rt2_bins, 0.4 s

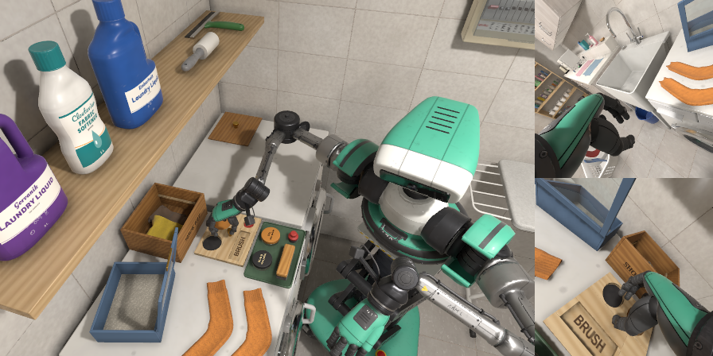R 469 -395 66, 4 -4 -100, 78 -62 6, 37, tips 15 21 125, 24 73 125, 6 73 125, -10 40 66, -22 39 59. L 491 135 223, 10 -1 -100, -100 -1 -10, 29, tips 15 -25 125, 23 -69 125, 6 -69 125, -10 -40 67, -21 -39 59. Base. Camera 819 273 1043, -45 -56 -70, -78 63 0

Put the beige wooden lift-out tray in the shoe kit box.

0 118 125 125 128 128 128 156 128 128 128 128 128 128 128 128 128 128 128 128 128 128 128 128 128 128 128 128 128 178 128 128 128 128 128 128 128 128 128 128 128 128 128 128 128 128 128 128
